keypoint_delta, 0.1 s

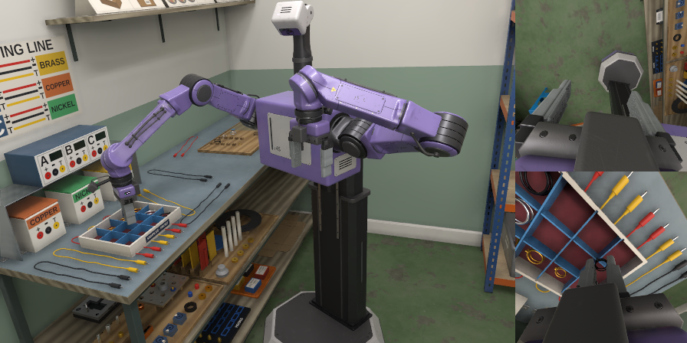R -463 625 1239, 0 100 0, 52 0 -85, 20. L 103 412 1035, 0 100 0, -64 0 77, 94. Base. Camera 714, -3 37 93, 100 8 0

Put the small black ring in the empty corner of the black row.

R497513464507499482493500520 L500500500 B500500500
